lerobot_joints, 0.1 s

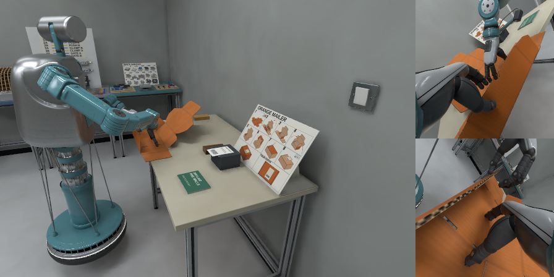R joints 60 35 -78 91 81 -45 -53, 471 -70 794, 21 4 -98, -8 100 2, 96, tips 15 -14 122, 20 103 125, 4 105 125. L joints 9 22 -44 133 -5 -67 27, 384 41 858, 26 -14 -96, -85 44 -30, 42, tips 14 -20 124, 21 -77 125, 5 -76 125. Torso joints 300. Base. Camera 309 -1383 1366, 33 86 -40, 93 -36 1
{"right_j1.pos": 60.1, "right_j2.pos": 35.2, "right_j3.pos": -77.9, "right_j4.pos": 91.4, "right_j5.pos": 81.0, "right_j6.pos": -45.1, "right_j7.pos": -53.4, "right_grip.pos": 100, "right_thumb_x.pos": 14.8, "right_thumb_y.pos": -14.3, "right_thumb_z.pos": 122.1, "right_index_x.pos": 20.4, "right_index_y.pos": 103.2, "right_index_z.pos": 125.0, "right_middle_x.pos": 3.8, "right_middle_y.pos": 104.9, "right_middle_z.pos": 125.2, "left_j1.pos": 9.0, "left_j2.pos": 22.2, "left_j3.pos": -44.3, "left_j4.pos": 132.7, "left_j5.pos": -4.8, "left_j6.pos": -67.4, "left_j7.pos": 26.7, "left_grip.pos": 43, "left_thumb_x.pos": 14.5, "left_thumb_y.pos": -20.1, "left_thumb_z.pos": 124.1, "left_index_x.pos": 21.2, "left_index_y.pos": -77.0, "left_index_z.pos": 125.1, "left_middle_x.pos": 4.7, "left_middle_y.pos": -76.3, "left_middle_z.pos": 124.8, "t1.pos": 300.2, "forward.pos": 0.0, "left.pos": 0.0, "turn_left.pos": 0.0}

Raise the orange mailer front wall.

{"right_j1.pos": 59.1, "right_j2.pos": 35.1, "right_j3.pos": -77.7, "right_j4.pos": 89.9, "right_j5.pos": 82.8, "right_j6.pos": -44.5, "right_j7.pos": -56.3, "right_grip.pos": 91, "right_thumb_x.pos": 15.2, "right_thumb_y.pos": -5.4, "right_thumb_z.pos": 124.9, "right_index_x.pos": 20.9, "right_index_y.pos": 99.9, "right_index_z.pos": 126.4, "right_middle_x.pos": 4.3, "right_middle_y.pos": 104.0, "right_middle_z.pos": 125.7, "left_j1.pos": 1.5, "left_j2.pos": 27.8, "left_j3.pos": -45.8, "left_j4.pos": 136.0, "left_j5.pos": -9.2, "left_j6.pos": -55.1, "left_j7.pos": 27.0, "left_grip.pos": 41, "left_thumb_x.pos": 14.5, "left_thumb_y.pos": -22.3, "left_thumb_z.pos": 123.9, "left_index_x.pos": 21.2, "left_index_y.pos": -77.0, "left_index_z.pos": 125.1, "left_middle_x.pos": 4.7, "left_middle_y.pos": -76.4, "left_middle_z.pos": 124.8, "t1.pos": 299.7, "forward.pos": 0.0, "left.pos": 0.0, "turn_left.pos": 0.0}
